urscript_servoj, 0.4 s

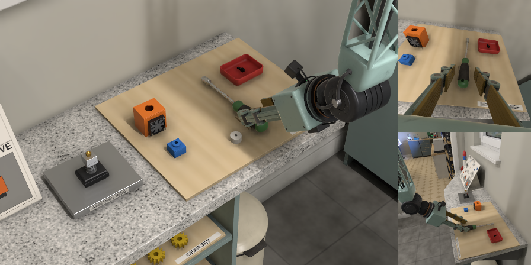R joints 53 44 133 -139 45 -3, 351 -694 60, -3 -74 -67, -100 4 0, 56. Torso joints 146. Base. Camera 1123 78 1053, -44 -56 -70, -78 62 -1
servoj([0.9273, 0.7611, 2.3201, -2.4181, 0.7902, -0.0575])
rq_move(174)
set_torso([0.146])
set_base([0.000, 0.000, 0.0000])

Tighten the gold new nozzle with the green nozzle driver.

servoj([0.9488, 0.7932, 2.2904, -2.4473, 0.7937, -0.0497])
set_base([0.000, 0.000, 0.0001])
